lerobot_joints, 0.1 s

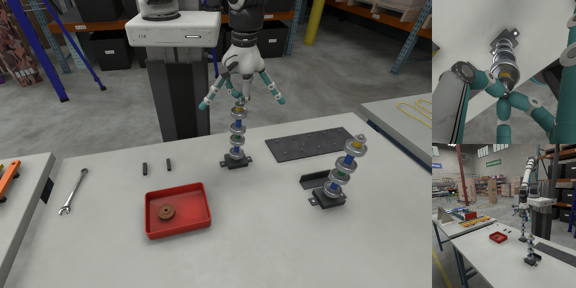R joints -37 26 111 0 43 -154, 454 301 251, 0 0 -100, -98 -19 0, 9, tips 0 -12 132, 107 -35 134, 8 11 132, -8 10 132, -105 -34 136. Torso joints 767. Base. Camera 999 274 575, -74 -6 -67, -7 100 -1
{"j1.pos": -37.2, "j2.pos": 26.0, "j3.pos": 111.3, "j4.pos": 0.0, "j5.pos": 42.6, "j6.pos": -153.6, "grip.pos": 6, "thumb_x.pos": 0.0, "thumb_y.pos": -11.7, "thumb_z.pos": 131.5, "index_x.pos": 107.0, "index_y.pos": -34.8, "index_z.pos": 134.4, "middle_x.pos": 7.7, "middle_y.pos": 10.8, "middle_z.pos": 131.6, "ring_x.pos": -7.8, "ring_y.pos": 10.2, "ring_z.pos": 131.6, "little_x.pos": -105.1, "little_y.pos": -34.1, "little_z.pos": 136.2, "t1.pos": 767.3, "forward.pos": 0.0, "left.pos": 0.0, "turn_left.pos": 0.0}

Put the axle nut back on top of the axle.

{"j1.pos": -37.3, "j2.pos": 26.6, "j3.pos": 111.5, "j4.pos": 0.0, "j5.pos": 41.7, "j6.pos": -153.6, "grip.pos": 0, "thumb_x.pos": 0.0, "thumb_y.pos": -3.6, "thumb_z.pos": 125.2, "index_x.pos": 110.4, "index_y.pos": -35.8, "index_z.pos": 131.2, "middle_x.pos": 2.9, "middle_y.pos": 4.8, "middle_z.pos": 126.1, "ring_x.pos": -3.8, "ring_y.pos": 4.3, "ring_z.pos": 126.4, "little_x.pos": -106.0, "little_y.pos": -34.4, "little_z.pos": 135.7, "t1.pos": 767.3, "forward.pos": 0.0, "left.pos": 0.0, "turn_left.pos": 0.0}
